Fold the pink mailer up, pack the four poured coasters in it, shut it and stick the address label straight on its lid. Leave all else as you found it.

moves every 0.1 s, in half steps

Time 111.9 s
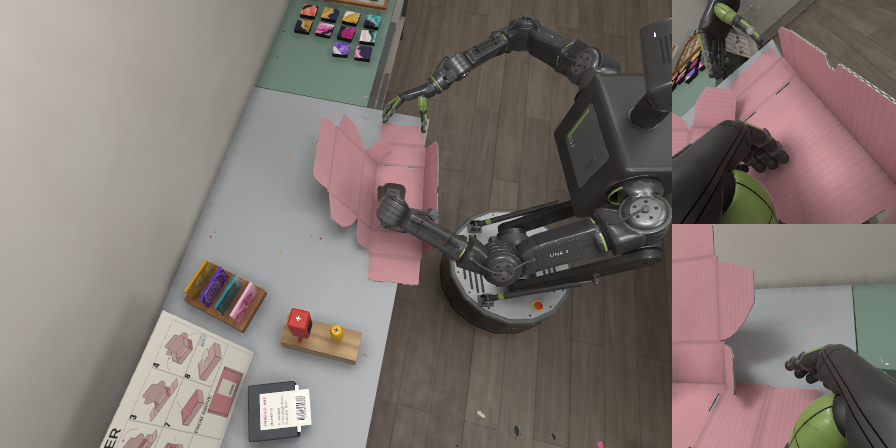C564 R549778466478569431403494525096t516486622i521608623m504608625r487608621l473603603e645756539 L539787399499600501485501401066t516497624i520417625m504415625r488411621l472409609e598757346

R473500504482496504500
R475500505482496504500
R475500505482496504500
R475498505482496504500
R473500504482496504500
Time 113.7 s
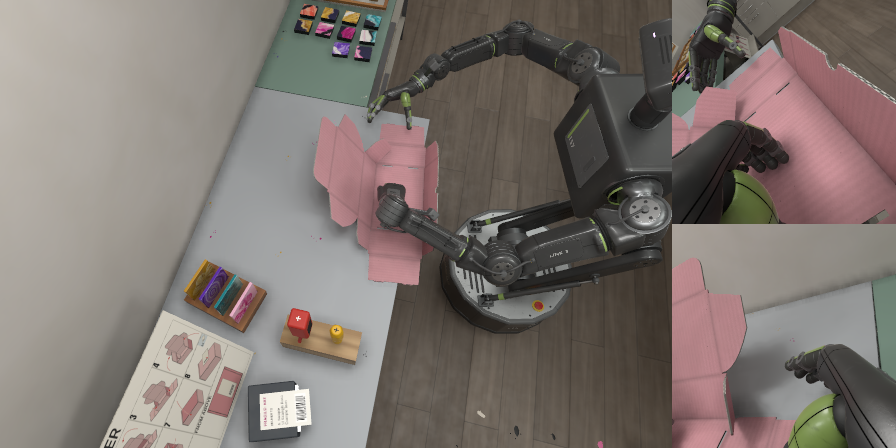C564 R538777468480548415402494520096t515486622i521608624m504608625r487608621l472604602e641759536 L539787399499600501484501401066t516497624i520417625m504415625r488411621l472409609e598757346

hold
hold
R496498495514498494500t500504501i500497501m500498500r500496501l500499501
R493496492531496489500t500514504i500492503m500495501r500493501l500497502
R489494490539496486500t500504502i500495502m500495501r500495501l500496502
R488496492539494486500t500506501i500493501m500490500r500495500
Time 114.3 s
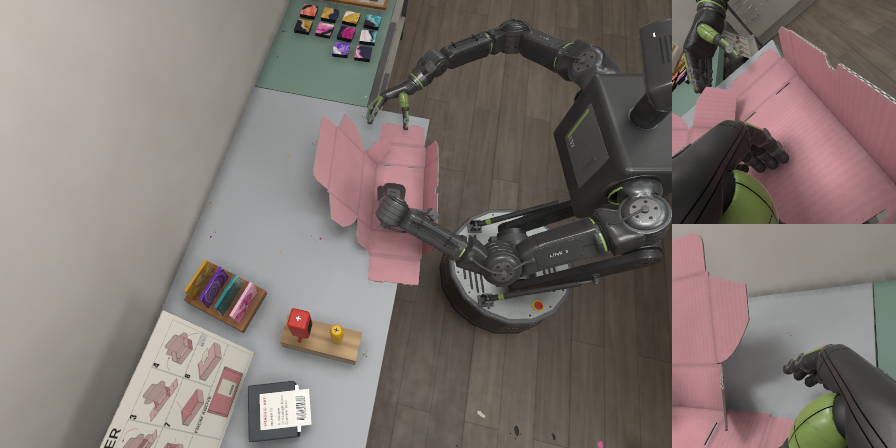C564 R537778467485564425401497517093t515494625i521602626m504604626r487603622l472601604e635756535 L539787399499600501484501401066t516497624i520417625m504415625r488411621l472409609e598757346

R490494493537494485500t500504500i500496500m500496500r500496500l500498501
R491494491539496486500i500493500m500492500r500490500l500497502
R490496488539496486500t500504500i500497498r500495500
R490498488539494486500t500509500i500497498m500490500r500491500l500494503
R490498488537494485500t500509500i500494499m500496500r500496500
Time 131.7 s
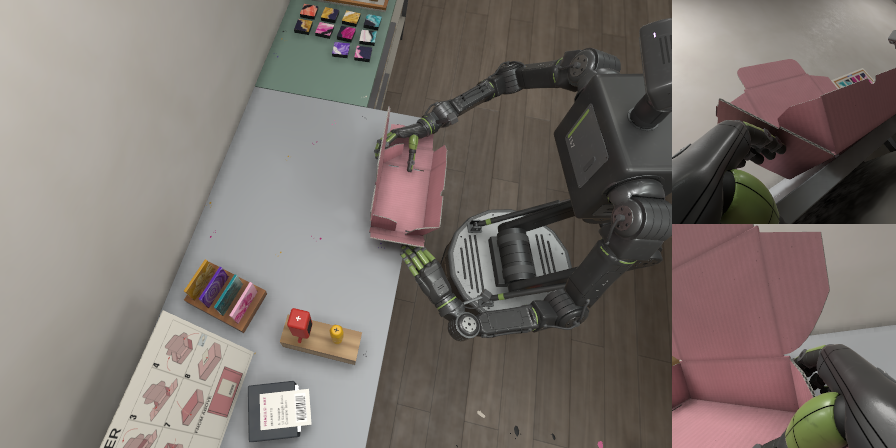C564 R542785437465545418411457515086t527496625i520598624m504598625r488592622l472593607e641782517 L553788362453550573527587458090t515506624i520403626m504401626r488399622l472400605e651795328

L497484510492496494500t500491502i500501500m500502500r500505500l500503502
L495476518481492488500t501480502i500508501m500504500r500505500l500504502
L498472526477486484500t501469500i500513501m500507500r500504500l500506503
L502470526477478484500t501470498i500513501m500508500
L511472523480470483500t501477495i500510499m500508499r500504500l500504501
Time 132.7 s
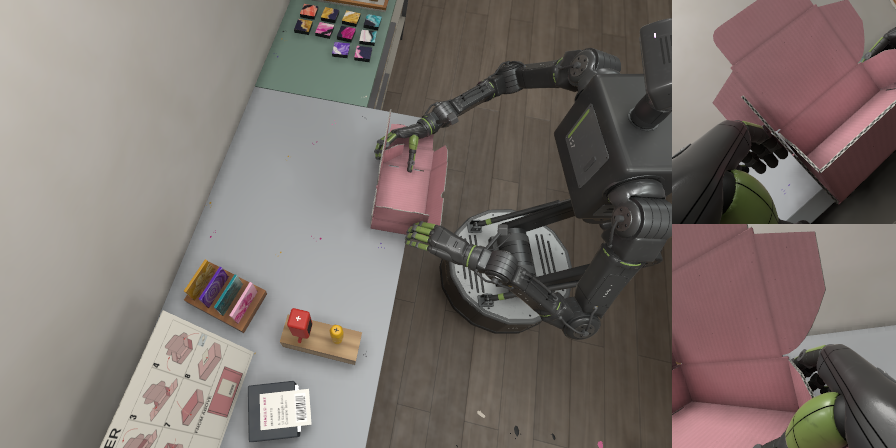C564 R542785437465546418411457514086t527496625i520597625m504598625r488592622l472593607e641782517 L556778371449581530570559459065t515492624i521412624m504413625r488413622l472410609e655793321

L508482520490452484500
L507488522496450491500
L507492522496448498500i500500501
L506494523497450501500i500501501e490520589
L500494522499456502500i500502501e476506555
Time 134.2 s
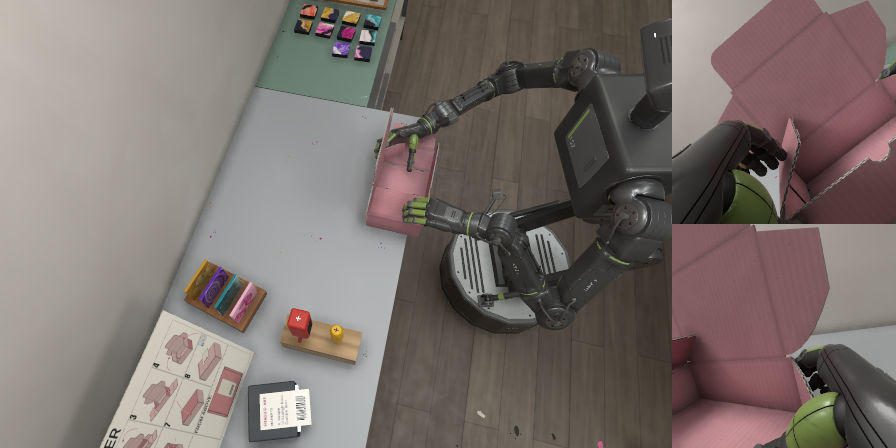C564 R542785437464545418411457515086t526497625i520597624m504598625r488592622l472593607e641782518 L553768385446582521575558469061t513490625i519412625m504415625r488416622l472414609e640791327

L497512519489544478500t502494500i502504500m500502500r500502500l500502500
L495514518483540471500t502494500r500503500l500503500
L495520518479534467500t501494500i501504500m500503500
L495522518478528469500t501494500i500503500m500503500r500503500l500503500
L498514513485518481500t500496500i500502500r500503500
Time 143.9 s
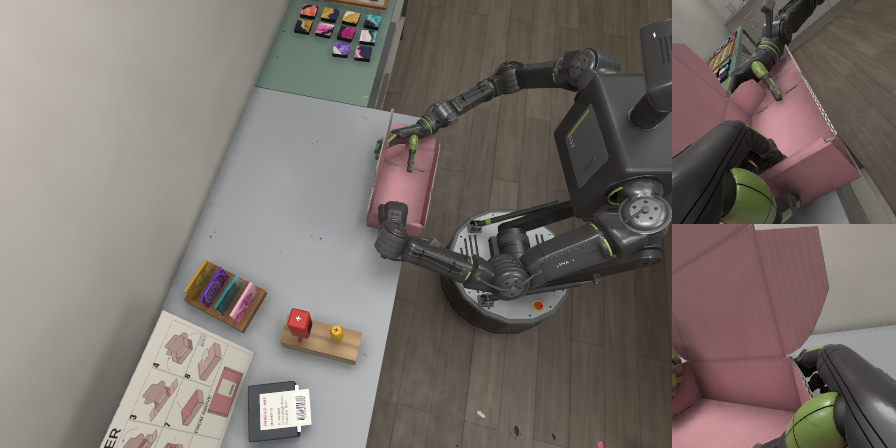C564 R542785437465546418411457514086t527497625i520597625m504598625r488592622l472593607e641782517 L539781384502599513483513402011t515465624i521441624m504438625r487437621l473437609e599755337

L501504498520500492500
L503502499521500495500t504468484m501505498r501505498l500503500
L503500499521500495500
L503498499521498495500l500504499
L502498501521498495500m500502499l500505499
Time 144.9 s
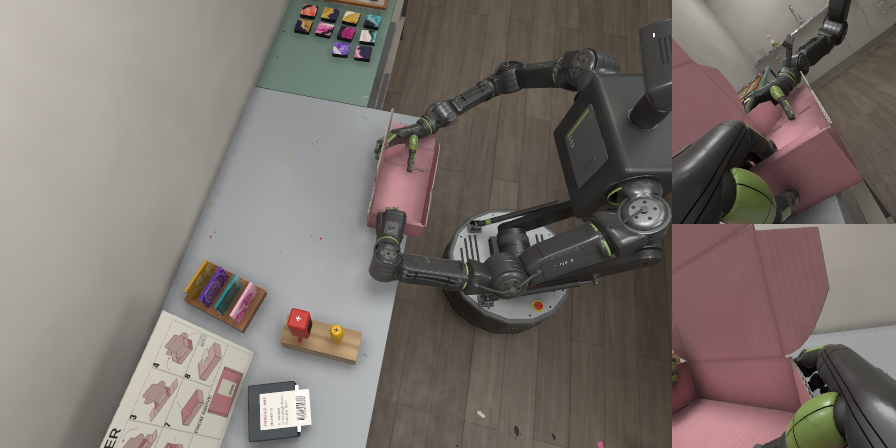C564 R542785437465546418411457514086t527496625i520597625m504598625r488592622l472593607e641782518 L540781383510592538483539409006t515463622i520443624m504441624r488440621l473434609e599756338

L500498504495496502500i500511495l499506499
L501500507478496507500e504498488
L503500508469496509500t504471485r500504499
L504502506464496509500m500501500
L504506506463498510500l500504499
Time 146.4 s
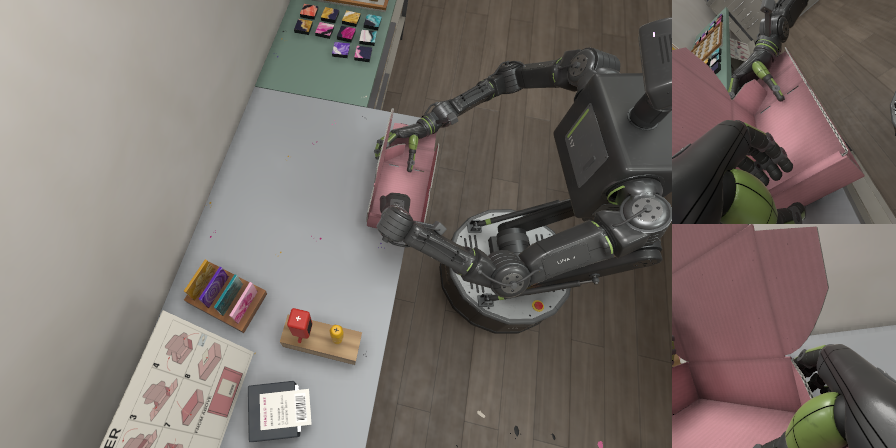C564 R542785437465545418411457514086t527496625i521597625m504598625r488592622l472593607e641782517 L539769382500600501483501401032t515477624i521429625m504430625r487429622l472427609e597748336

L502480470510494498500
L502500474510496498500
L503514486
L502518496
L502518501
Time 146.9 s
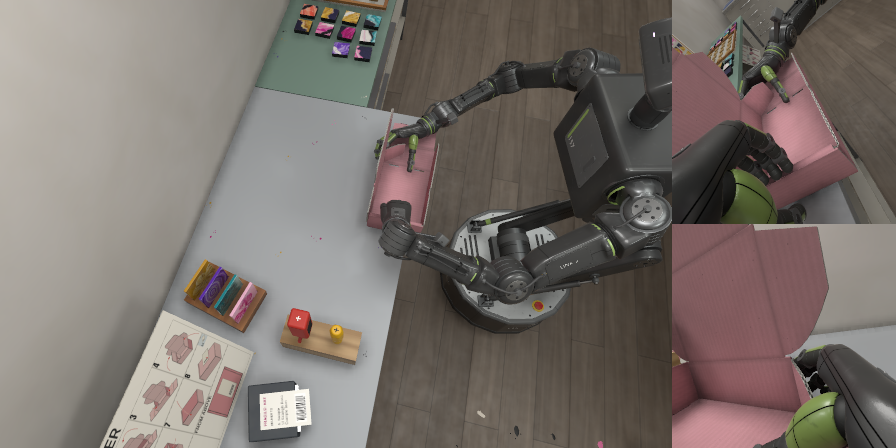C564 R542785437465546418411457514086t527496625i521597625m504598625r488592622l472593607e641782518 L539769377501600507486507401033t515477624i521430625m504430625r487429622l472427609e598749333

L500524500t500500501i500499501
L501532498i500498501
L501534498
L500534496i500497501m500499501
Li500496502
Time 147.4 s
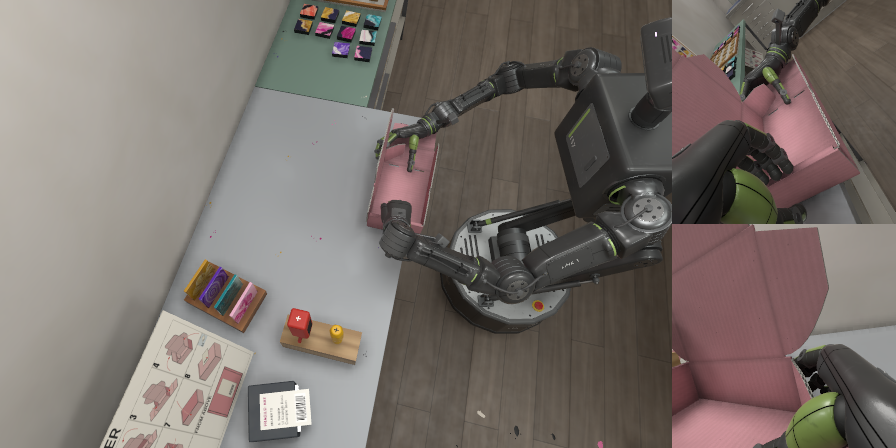C564 R542785437465545418411457514086t527497625i520597625m504598625r488592622l472593607e641782517 L539769378500600510486510402032t515477625i521431624m504430624r487429622l472427609e599750333

Lm499498502
L500532496i500495502
L500516496492498498500
L501492498i500494502m500497502r500499500
L502474514494488499500t500512500i501481501m500486501r500488500l500487500
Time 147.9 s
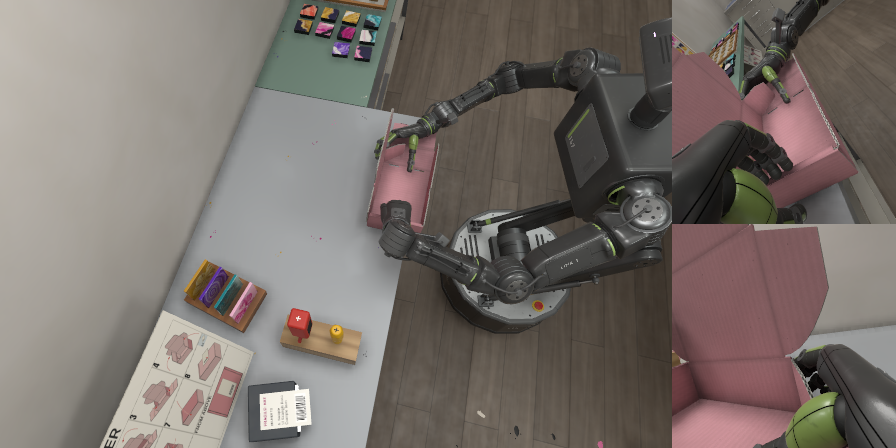C564 R541785437465545418411457514086t527496625i520597625m504598625r488592622l472593607e641782517 L539768377501600508488508401036t515478625i521426627m504427626r487428622l472426609e598749333

L503464538496474500500t500514500i500485500m500483500r500487500l501489500
L508472558493458501500i500492499m500489499r500489500
L510484577491446500500i500500499m500498499l500496500e505518503
R503508499503500499500 L510492581494442499500l499497500
R502504501504502497500 L508494576494446499500
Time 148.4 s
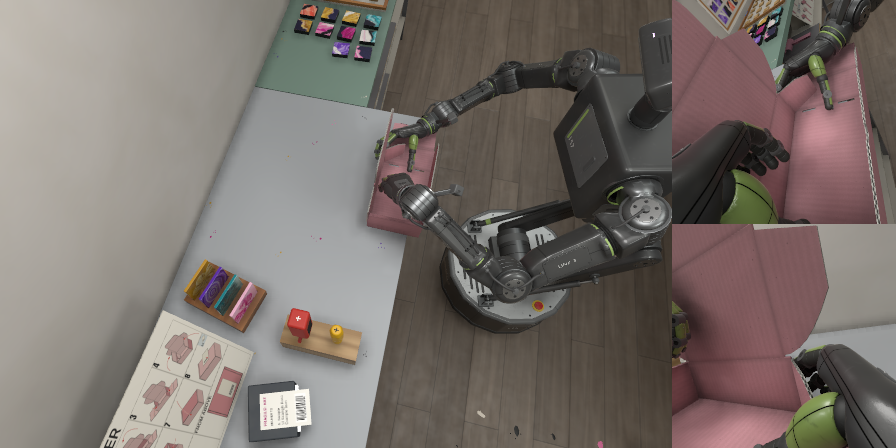C564 R542785437465546418410458514086t526496625i521597625m504598625r488592622l472593607e641782518 L541763395500600502531501405061t515491625i521415626m504415625r487415622l473413609e599752334

R504494506502506492500 L506496555496460500500
R507480517501508485500e502492510 L504496527500480500500
R514474539500506487500i500505501m500505500r500511500l500509496e508474533 L504498506500494500500
R524472559500504496500i500503501m499500500r500506500l500505498e524458555
R530470569t499503501i500498500m500498500e533446564
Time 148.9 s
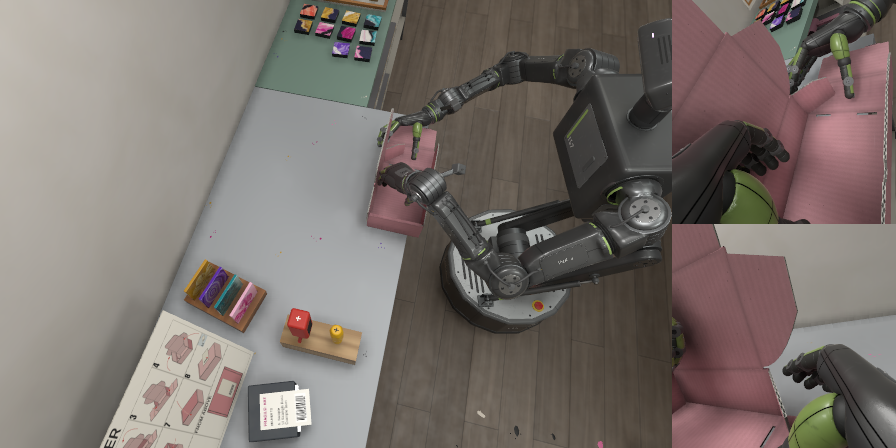C564 R544781445465549420408466519094t515492624i521600626m504601625r487600622l472599605e644778524 L541763401500600500544500410061t515491625i521415626m504415625r487415622l472413609e598753337

R531460567500500500500t500511502i500489500m500494500r500493500l500496502
R532444557t500505500i500497499m500495500r500496500l500503499
R532422543i500497499m500495500r500496500
R523434525t500499499i500496500m500495500r500496500l500499501
R512468508t500502499m500495500l500498501
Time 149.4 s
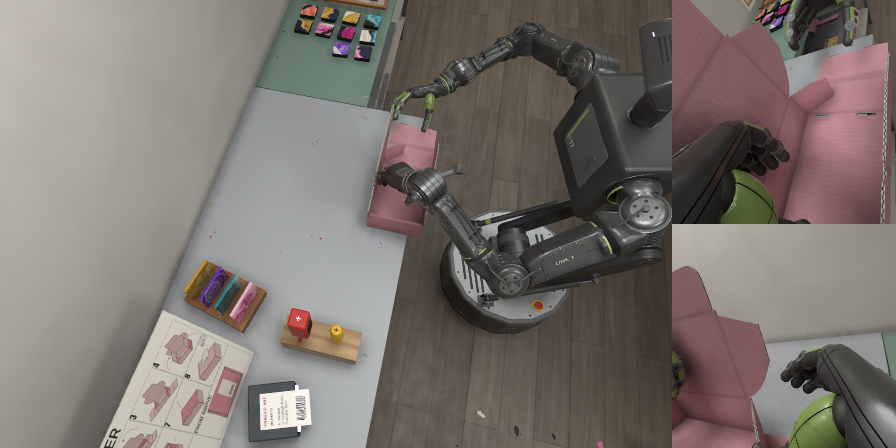C564 R552765460465549420408466519078t515498625i521590625m504592625r488592622l472599605e651761538 L541763401500600500544500410061t515491625i521415626m504415625r487415622l472413609e598753337

Rt500504500i500494500m500495500r500496500l500501500
Rt500504500i500496500m500495500r500496500l500498501
Rt500505500i500496500m500495500r500496500
Ri500495500m500495500r500496500l500496502
Rt500504500i500495500m500495500r500495500l500496502
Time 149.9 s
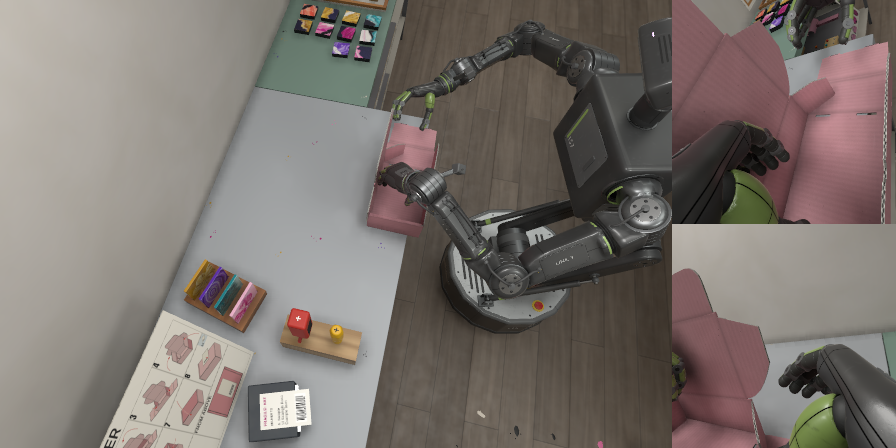C564 R552765460465549420408466519063t515505624i521583625m504584625r488586622l472596607e651761539 L541763401500600500544500410061t515491625i521415626m504415625r487415622l472413609e598753337

R504498500t500505500i500495500m500495500l500496502
Rt500505500i500495500m500495500r500495500l501496502
Rt500504500i500495500m500495500r500495500l501496501
Rt500504500i500495500m500495500r500495500l500495501
Rt500505500i500495500m500495500r500495500l500494500
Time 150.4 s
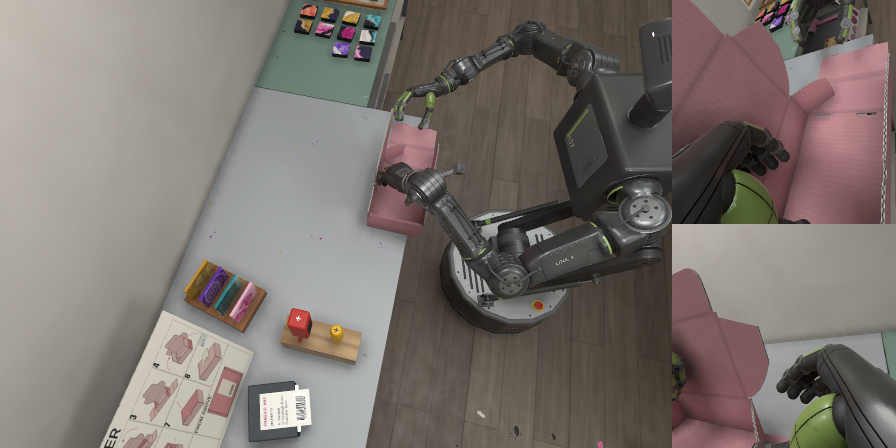C564 R552765460465549420408466519049t515511624i521575625m504576625r488579622l473588609e652760539 L541763401500600500544500410061t515491625i521415626m504415625r487415622l472413609e598753337

Ri500495500m500495500r500495500l500494500
Rt500504500i500495500m500495500r500495500l500495500
Rt500504500i500495500m500495500r500494500l500494500
Rt500505500i501495500m500495500r500494500l500494500
Rt500505500i501495500m500495500r500494500l500495500
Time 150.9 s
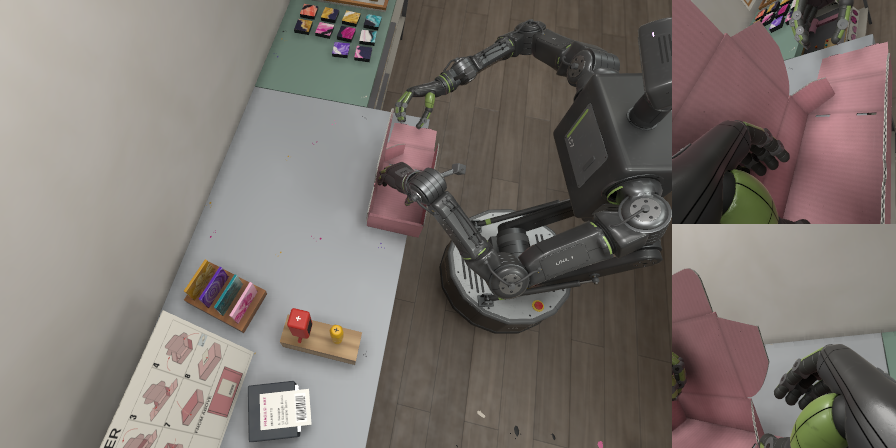C564 R552765460465549420408466519036t515517624i521568625m504569625r488571622l473579609e652761539 L541763401500600500544500410061t515491625i521415626m504415625r487415622l472413609e598753337

Rt500505500i500495500m500495500r500494500l500495500
Rt500505500i500495500m500495500r500494500l500495500
Rt500505500i500495500m500495500r500494500l500495500
Rt500505500i500495500m500495500r500494500l500495500
Rt500505500i500494500m500495500r500494500l500495500
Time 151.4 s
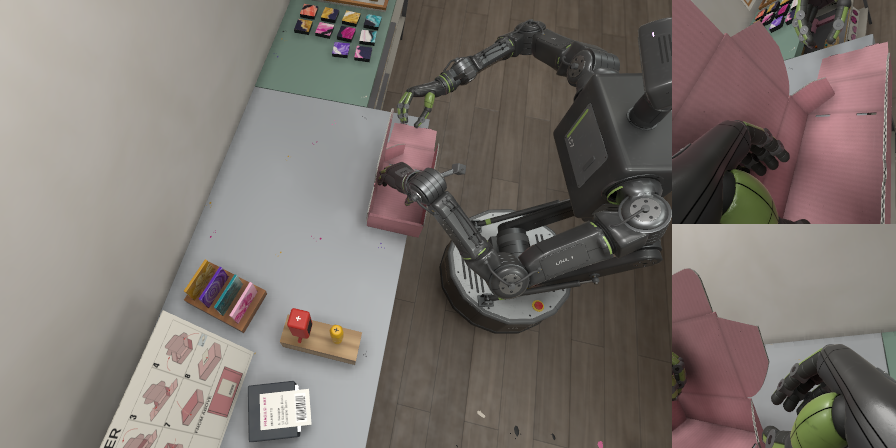C564 R552765460465549420408466519020t515525625i521559626m504561625r488561622l473570609e652761539 L541763401500600500544500410061t515491625i521415626m504415625r487415622l472413609e598753337

Rt500505500i500494500m500495500r500494500l500495500
Rt500505500i500494500m500495500r500494500l500495500
Rt500506500i500494500m500495500r500494499l500495500
Rt499506500m500495500r500495499l500495500
Rt499506500m500495500l500495500
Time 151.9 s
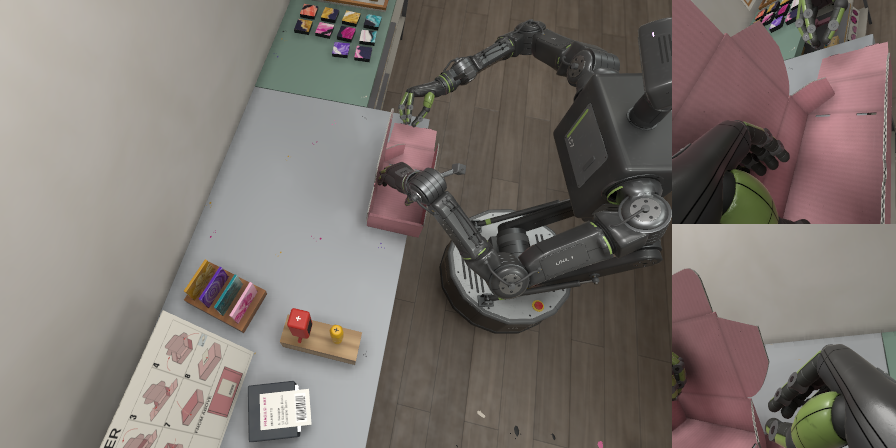C564 R552765460465549420408466519005t515532625i521552626m504554625r488553621l472563609e652761539 L541763401500600500544500410061t515491625i521415626m504415625r487415622l472413609e598753337

R487498509502504496500t500505500i500505499m500503500r500505500l500496500 L516494499500490500500
R446502540507516486500 L555484503500466500500
R410506557513518480500t500506500i500499500m500498500r500498500l500495500e438490486 L577478512500446500500
R391510541519500480500t500506500r500496500l500495500e410488474 L562482527500440500500
R386512521524482483500i500496500m500498500r500495500l500494500e389484459 L537490533500448500500
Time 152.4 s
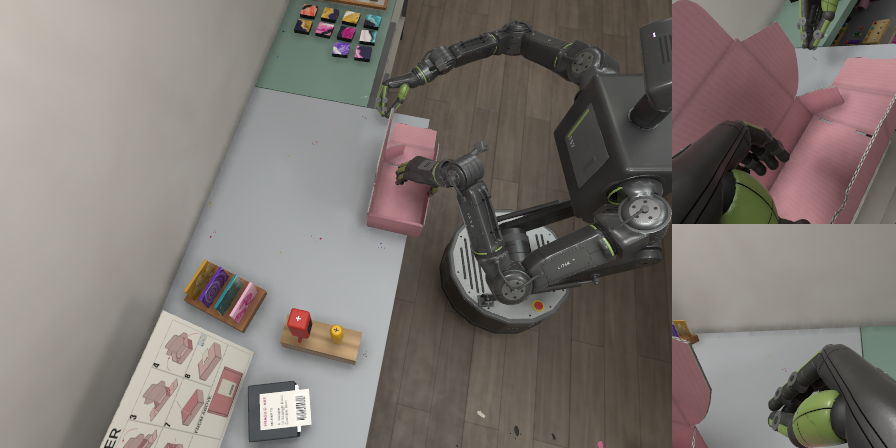C564 R532768469470563428405477520000t515541625i521552626m504551626r488552621l472556609e639758536 L555760405500600500575500434061t515491625i521415626m504415625r487415622l472413609e601756334

R394512500529470488500t501512496i499493497m500497498 L516494522500470500500
R406510486529460492500t502517494i499490496m500496498
R431506481522464496500t501512496i499494498m500496499 L504498497500498500500
R469500486512482499500t501504499i500499499m500499500
Rt501502499i500501500
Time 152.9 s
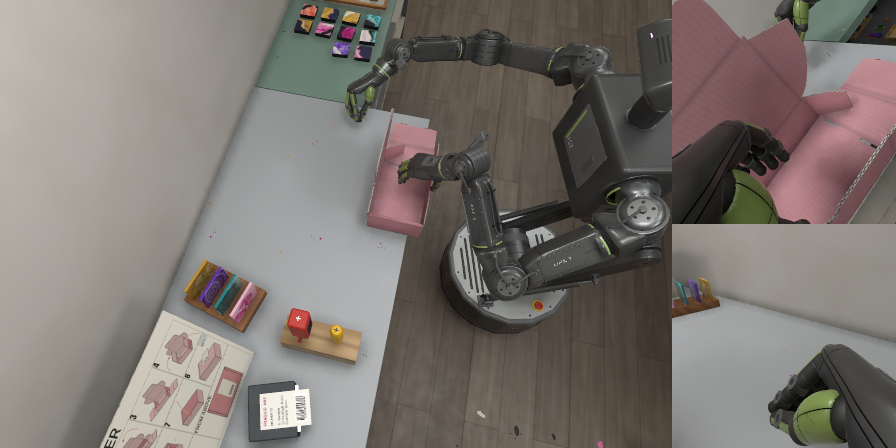C564 R514771468491576436402481491000t514542625i521550625m504550625r488551621l472553609e614754521 L555759407500600500581500441061t515491625i521415626m504415625r487415622l472413609e600756337

Rt501503499
hold
hold
hold
hold
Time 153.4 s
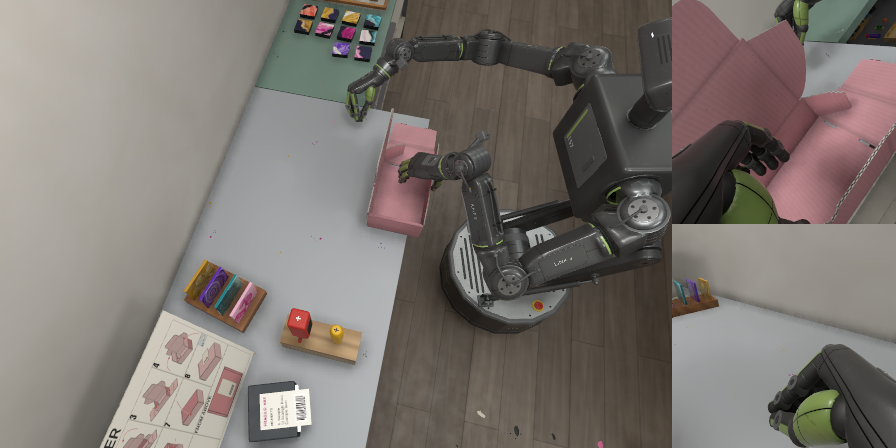C564 R514771468490576436402481492000t514541625i521550625m504550625r488551621l472553609e615754521 L555759407500600500581500441061t515491625i521415626m504415625r487415622l472413609e600756337

R504496497 B500505496
B499514487
B498526475
B498538465
B498548457
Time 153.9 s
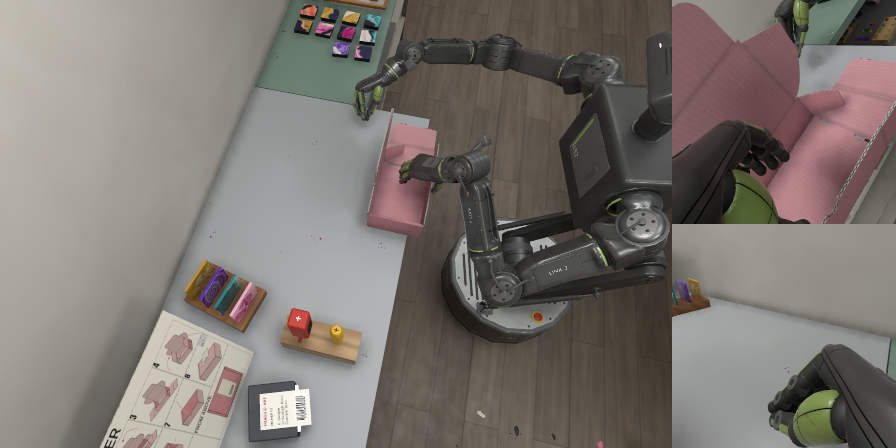C564 R520771469485576437402481500000t514541625i521550625m504550625r488551621l472553609e623754515 L556759405500600500575500434061t515491625i521415626m504415625r487415622l472413609e596756331

Ri501501500 L501498494 B497555450
B497560444
Rt501503499 B498563441
B498564440
B498563441
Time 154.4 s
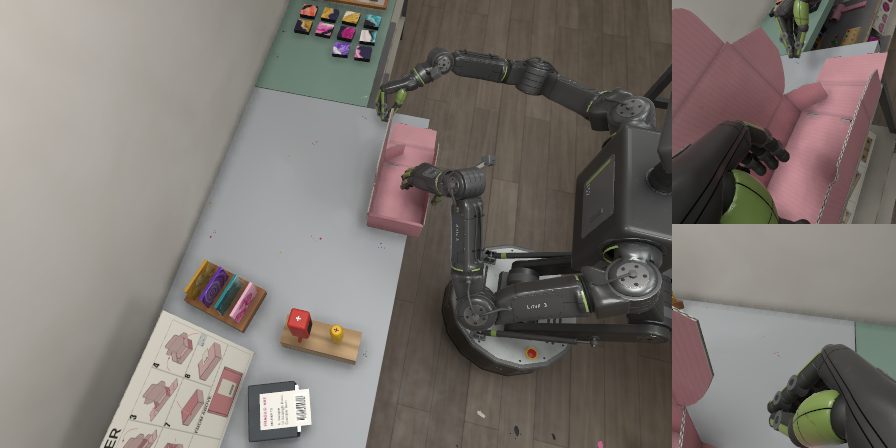C564 R535771468472576442404481522000t514540625i522549625m504550625r488551621l472553609e645754491 L557759397500600500559500420061t515491625i521415626m504415625r487415622l472413609e580756318

B498560445
B498554450
B498546457
B498536466
B499525477
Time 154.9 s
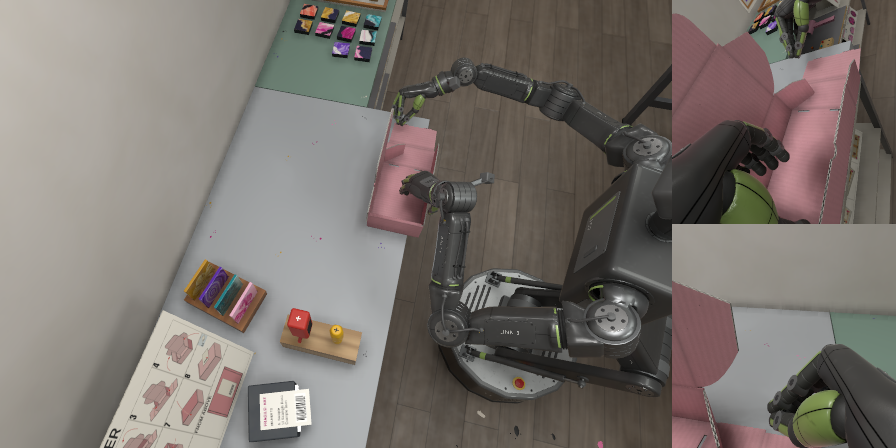C564 R546771464463577448409481537000t514540625i522549625m504550625r488551621l472553609e659754469 L555759392500600500545500411061t515491625i521415626m504415625r487415622l472413609e564756310

B499513488
hold
hold
hold
Rt500503499i500502500
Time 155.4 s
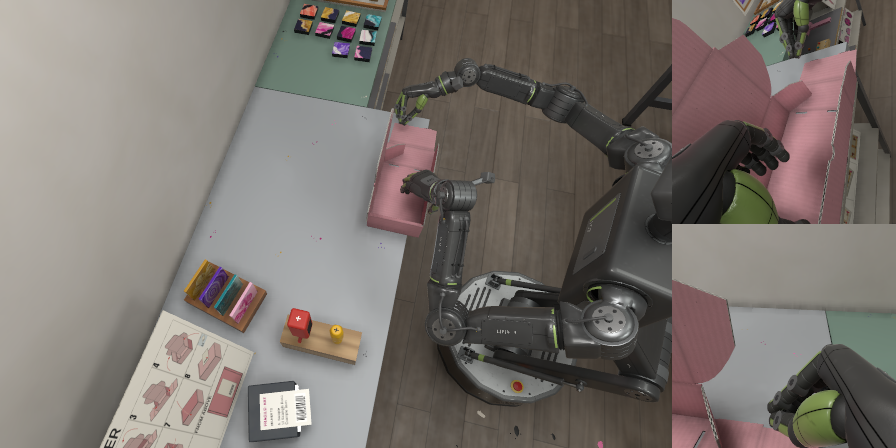C564 R547771465462576448410481538000t514540625i522549625m504550625r488551621l472553609e661754466 L556759392500600500544500410061t515491625i521415626m504415625r487415622l472413609e562756309

hold
hold
hold
hold
hold
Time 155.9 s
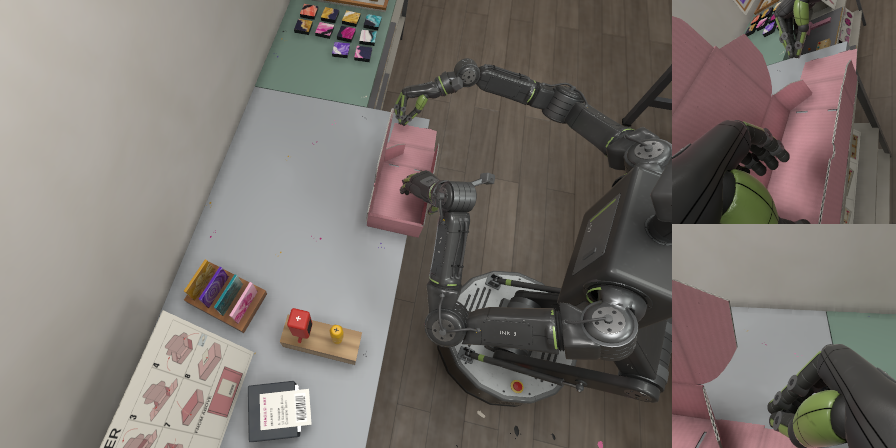C564 R547771465462576448409481538000t514540625i522549625m504550625r488551621l472553609e661754466 L556759392500600500544500410061t515491625i521415626m504415625r487415622l472413609e562756309

hold
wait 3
Re492510494
Re488526485
Re482536477
Re479538471
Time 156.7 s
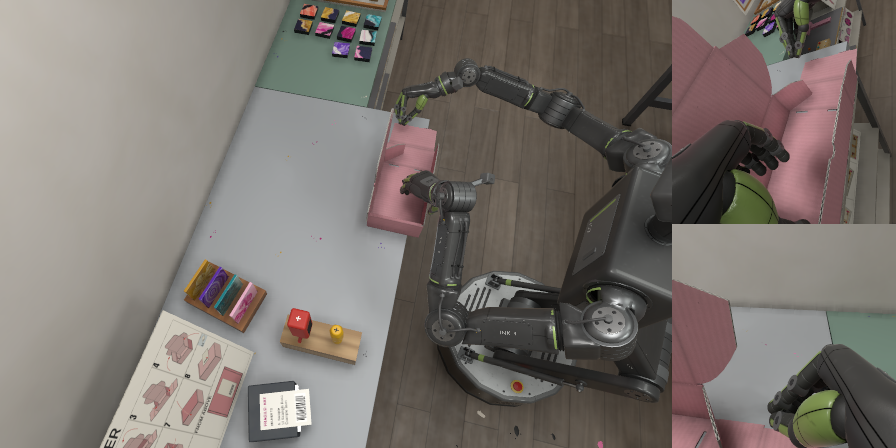C564 R547771465462576448409481538000t514540625i522549625m504550625r488551621l472553609e659759463 L556759392500600500544500410061t515491625i521415626m504415625r487415622l472413609e562756309

R502498496e477536470
Re475534469
Re473532466
Re469528464
R500500496e467526463
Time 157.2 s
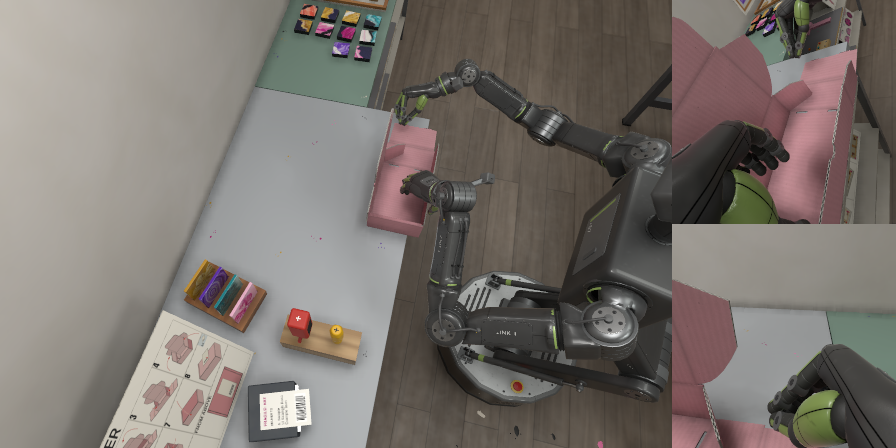C564 R547771465462576448410481538000t514540625i522549625m504550625r488551621l472553609e652768454 L556759392500600500544500410061t515491625i521415626m504415625r487415622l472413609e562756309

Re467522463
hold
Rt501504499
R503496499
R503496499
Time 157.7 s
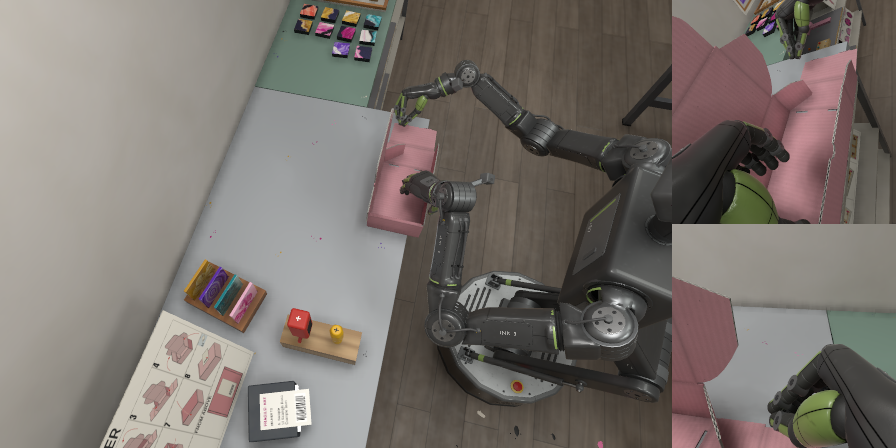C564 R547771465462576448410481538000t514540625i522549625m504550625r488551621l472553609e649771450 L555759392500600500544500410061t515491625i521415626m504415625r487415622l472413609e562756309

hold
hold
hold
R501502498 L492498503
R504522502 L450498528
R504540505t500503499 L413498552500502500500
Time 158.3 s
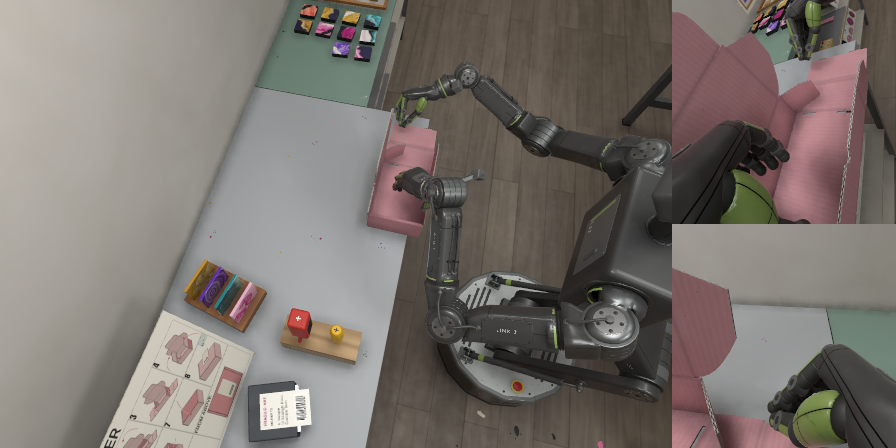C564 R547775465462576448410481538000t514541625i522550625m504550625r488551621l472553609e649772449 L548759396500600500544500410061t515491625i521415626m504415625r487415622l472413609e562755311

R504530506 L435498539
R502510501 L478498513
hold
R503494495
hold
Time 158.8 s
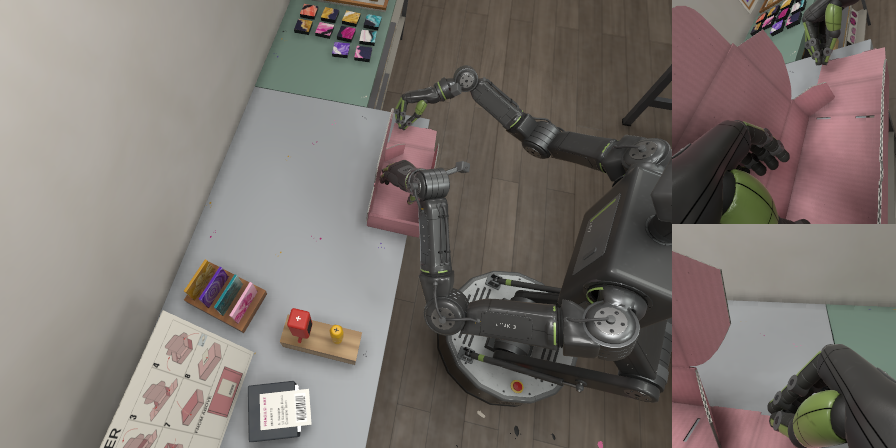C564 R548777466462576448410480538000t514540625i522549625m504550625r488551621l472553609e650773449 L542759400500600500544500410061t515491625i521415626m504415625r487415622l472413609e562752315

hold
hold
hold
R501496498
hold
hold
hold
Ri500501500
Rt501504499
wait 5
Rt500503499
hold
Ri500502500
hold
hold
Rt501504498
hold
Ri501501500
Rt501505499
L501512498
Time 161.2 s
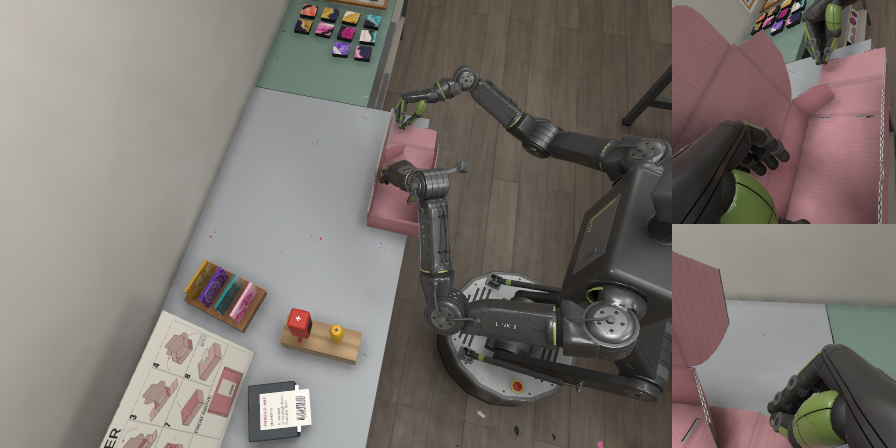C564 R547777466462576448410481538000t514540624i522549625m504550625r488551621l472553609e650773449 L542759400500600500544500410061t515491625i521415626m504415625r487415622l472413609e562752315

L502544496
L502568496
Rt500504499i500502500 L504576497
L504574497
R500498496 L504572497
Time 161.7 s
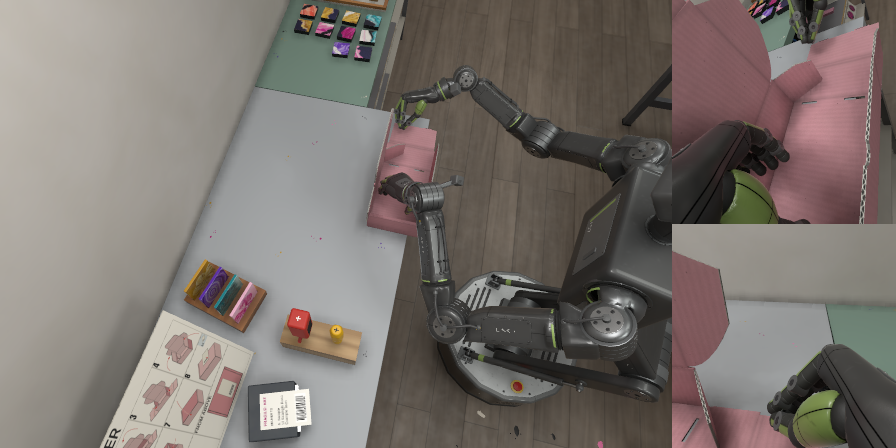C564 R547777466462576448410481538000t514540624i522549625m504550625r488551621l472553609e650773449 L543774400500600500544500410061t515491625i521415626m504415625r487415622l472413609e565761311

R497500492 L504564497
R495504484t501503498 L501548498500498500500
R495508475 L499532497
R494508468t501504498 L501522498
R495508457498502504500t500505499 L502522496
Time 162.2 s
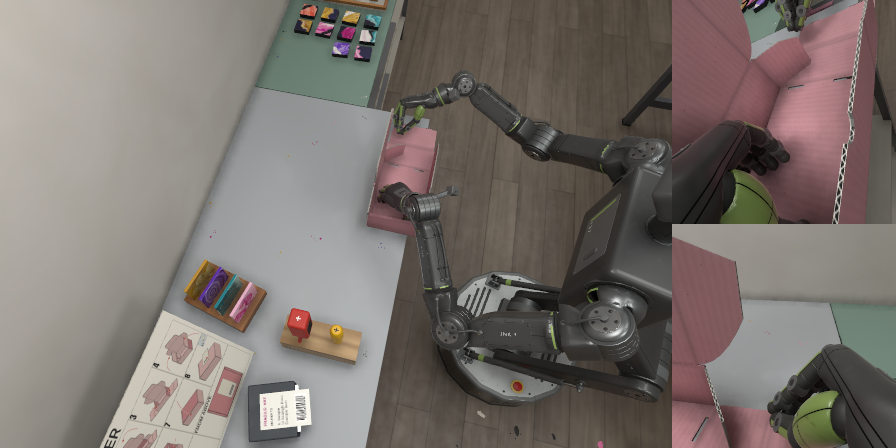C564 R546779461462576448410480538000t514540624i522549625m504550625r488551621l472553609e650775447 L543787400499600501544501410061t515492625i521416626m504416625r487415622l472413609e568767309

R499508445498506508500
R503506437505508507500 Lt500499500
R506498431520508506500e520542465 L503522495i500498500m500498501
R502490429536506500500
R494486428550502494500 Lt500498500
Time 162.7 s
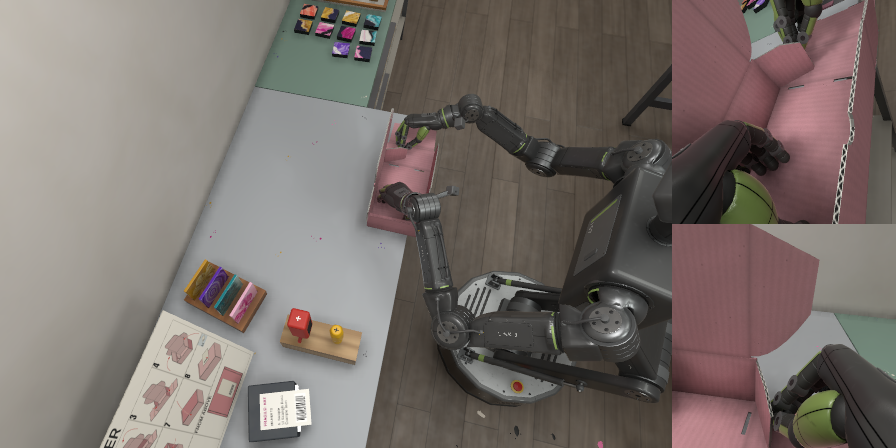C564 R547780447455579458413472541000t513541624i522549625m504550625r488551621l472553609e654785439 L543787400500600501544501410061t515492624i521416625m504417625r487415622l472413609e568767309

R486484430553500489500t502514495i500497498m500497499l500498500 Lm501497501
R478486437544500489500t504525489i499490495m500494497l501500500 Lt500498500i500497500
R485492468t505530486i498488493m501493496l500501500
R511502523487498500500t504525489i498490495m501494497l500501500
R537502564471496492500t504519492i497493496m501494497 Lm500497501
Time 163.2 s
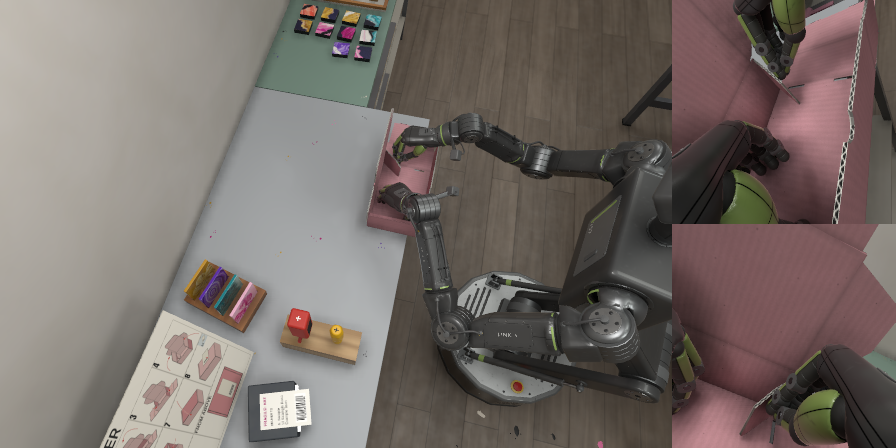C564 R545778436460590483411466532000t514548622i524547624m504551625r488551621l472553609e650784437 L543787400500600501544501410061t516491624i521415625m504416625r487415622l472413609e568767309

R550490573479490471500t506529483i496486492m500489494 Lt499498500
R562470563489484461500t504521489i496490495m500491496
R579458552490486468500t503513494i499493497m501494497
R595462537486490479500t503502499i501499500m502497499
R604476521487494486500t501495501i500503501m501498499 Lm500496501
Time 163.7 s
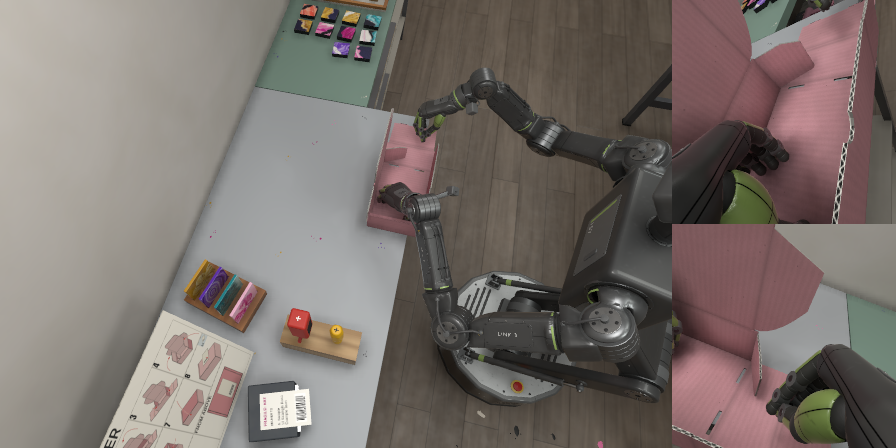C564 R565772451486593467403495525000t513550622i523548625m503552626r488551621l472553609e655774452 L543787400499600501544501410062t515492624i521415625m504416625r487415622l472413609e568767309

R603496505488496492500i499502501
R595514490490498497500t500497500i500501501 Lt499497501i500499500
R567528478
R528536472496500500500
R490536470m500499500 Lm500496501
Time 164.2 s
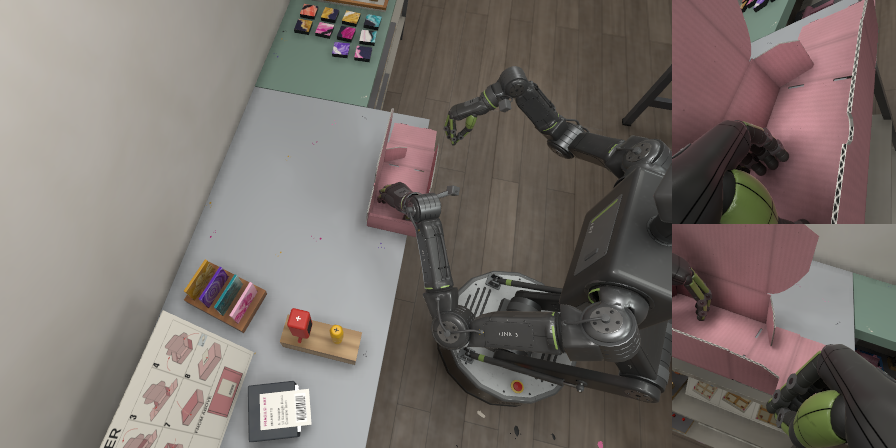C564 R586775449489591460403499524000t513547621i523549625m503551626r488551621l472553609e672780452 L543787400499600501545501411061t515491625i521415625m504416625r487415622l472413609e568767309

R465532476
R451524486t500498500i500501500
R443510498
R437502504503500499500 Li500501500
R435498500508500497500i501502501e439484491
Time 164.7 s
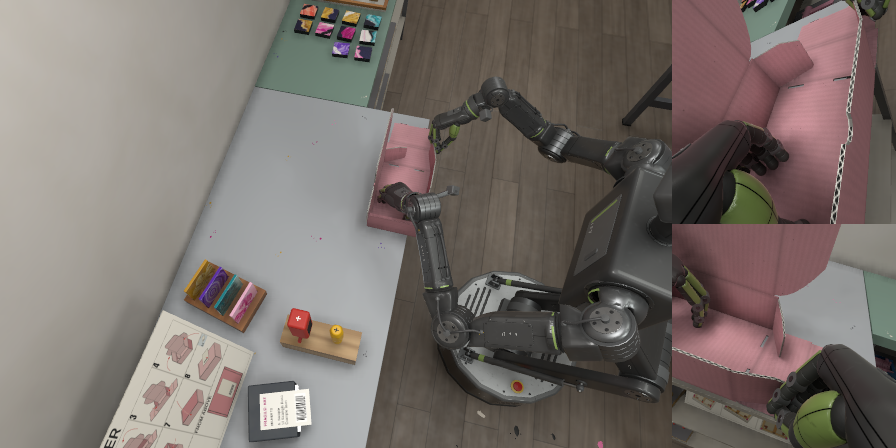C564 R573781446490591459403500524000t512546621i523548625m503551626r488551621l472553609e663780449 L543787400499600500545501410061t515491625i521415625m504416625r487415622l472413609e568767309

R438494489513500497500
R446490470515500497500 Lm501495501
R456488455520500497500 Lt500497499
R469486442521500495500
R483486437520500497500
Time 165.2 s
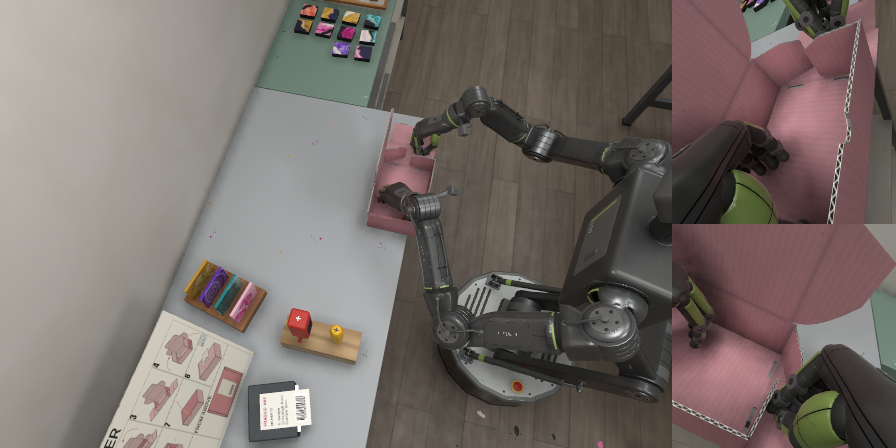C564 R561779439493596472403500523000t512546621i523549625m503551626r488551621l472553609e649776446 L543787400499600501545501410061t515492624i521415625m504416625r487415622l472413609e568767309

R492488437518500496500 Lm500495502
R498492452513500497500 Lm500495502
R498496477r500498500l500497500 Lt500496501
Rr500500501l501500500
Rr500501500l500501500 Lm500494502
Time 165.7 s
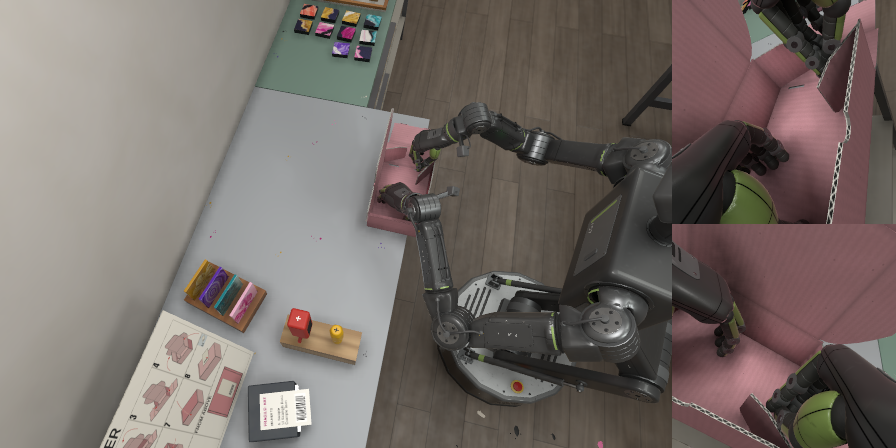C564 R559777428495598483403499523000t513546621i524550626m503551626r488550622l472551609e645775443 L543787400499600501544501410061t515491624i521415625m504416625r487415622l472413609e568767309

Rr500501500
R503502517496500500500
R504506554486500502500 Lt499496500
R517504585481496506500t499493502i501504501m499505501r499505501l499504501
R541496595487486512500t498469505i502526503m498530504r498531503l494526502
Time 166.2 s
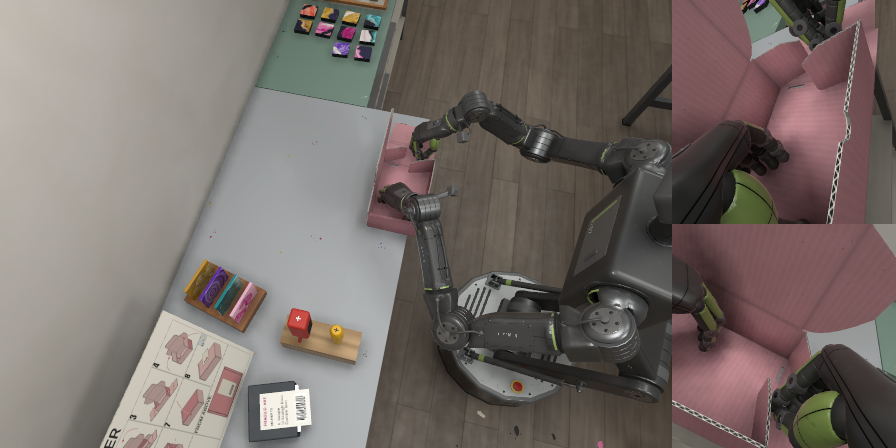C564 R560778436495597476403500523000t513546621i524551626m503551626r488551622l472553609e649775446 L543787400499600501544501410061t515491624i521415625m504415625r487415622l472413609e568767309

R567492588496474516500t498437498i503553499m499560497r497561495l494553491
R590496575504462518500t500431488i499567488m499567486r501565487l500559479 Lm500494501
R598504559509456522500i498552484m503545484l504539480
R595510546509456527500t506477488i496526487l503516488
R586522530508460533500i498511492r501505496l502505495e589528489 Lm500494501
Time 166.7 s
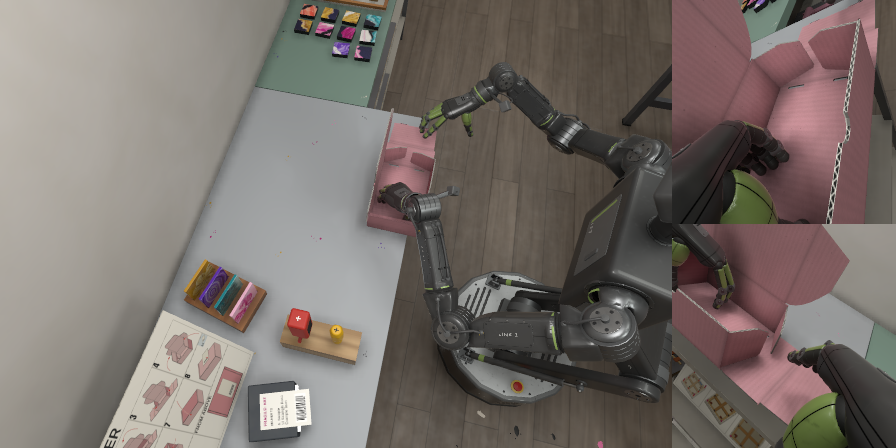C564 R583778457484595474403481488096t513469613i523619618m503624615r487624611l470618592e673777455 L543787400499600501545501410061t515491624i521415625m504415625r487415622l472413609e568767309

R571540507504466540500t505498499i498503496e584548460
R555556485500474549500i499503497l501502498e574562434
R544568471498478557500t502501500i500503496m500499500e560570409
R531578466494486560500t497501500i500502498
R511586465491494558500t497502500i499500498
